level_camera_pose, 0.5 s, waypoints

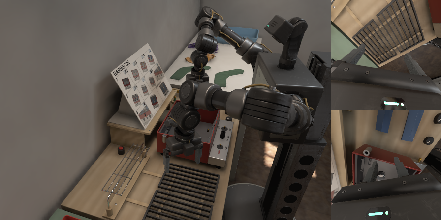R 171 682 1220, 0 100 -1, 98 1 20, 46. L 72 666 693, 0 100 0, 92 0 40, 110. Base. Camera 859, 1 53 85, 100 -2 0
R543671555500600499598501520046 L518667423500600500592500540110 B500500500

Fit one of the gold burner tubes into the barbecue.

R534677586500600500584500445046
